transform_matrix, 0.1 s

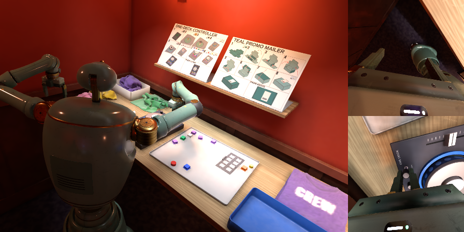R 605 -303 83, 0 0 -100, -85 53 0, 17. L 367 399 199, 0 1 -100, 0 -100 -1, 110. Base. Camera -717 -453 826, 87 10 -49, 18 -98 11
right matrix: -0.533 -0.846 0.001 0.605 -0.846 0.533 0.000 -0.303 -0.001 -0.001 -1.000 0.083; gripper: 0.017
left matrix: 1.000 0.001 -0.003 0.367 0.001 -1.000 0.006 0.399 -0.003 -0.006 -1.000 0.199; gripper: 0.110
base: 0.000 0.000 0.000

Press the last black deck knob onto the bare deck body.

right matrix: -0.532 -0.846 0.003 0.605 -0.846 0.532 0.000 -0.303 -0.001 -0.002 -1.000 0.080; gripper: 0.000
left matrix: 1.000 0.001 -0.003 0.366 0.001 -1.000 0.006 0.399 -0.003 -0.006 -1.000 0.199
